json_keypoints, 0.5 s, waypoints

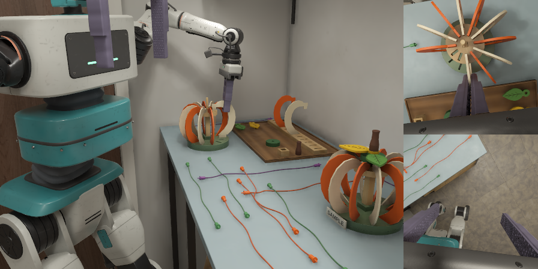R 397 -191 404, 0 0 -100, 0 -100 0, 128. L 210 552 133, -8 -6 -99, -65 76 0, 3. Base. Camera 770 -661 459, -46 84 -30, 88 47 -2
{"right": {"points": [396.8, -191.0, 523.8, 396.8, -117.1, 403.8, 396.8, -265.1, 403.9]}, "left": {"points": [220.1, 559.4, 252.3, 202.9, 560.8, 132.9, 218.0, 543.0, 132.8]}, "base": [0.0, 0.0, 0.000]}

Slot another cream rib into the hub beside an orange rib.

{"right": {"points": [396.6, -191.3, 523.9, 396.7, -117.3, 403.9, 396.6, -265.3, 403.9]}, "left": {"points": [217.9, 556.2, 245.3, 202.2, 557.4, 125.9, 215.4, 541.9, 125.8]}}
